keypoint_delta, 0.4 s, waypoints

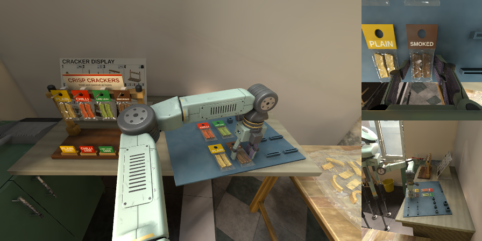R 241 463 414, 0 100 0, 98 0 22, 58. Base. Head -20 36. Camera 491, 0 59 81, 100 0 0

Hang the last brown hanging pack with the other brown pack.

R500493500504500501496500499 B500500500 E499500
